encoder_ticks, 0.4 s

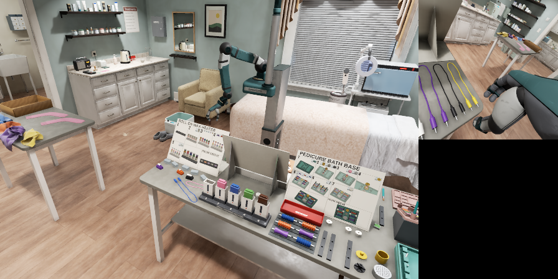R joints -46 60 131 -50 23, 324 314 150, -12 21 -97, 88 47 -1, 45, tips 15 17 124, 21 77 126, 4 77 125. Torso joints 904. Base. Camera -601 1973 958, 44 -77 -46, -86 -51 1
1524,2732,3536,1482,2307,45,15,17,124,21,77,126,4,77,125,904,0,0,2048

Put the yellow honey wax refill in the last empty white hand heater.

1522,2731,3537,1481,2308,45,15,17,124,21,77,126,4,77,125,904,-133,0,2047
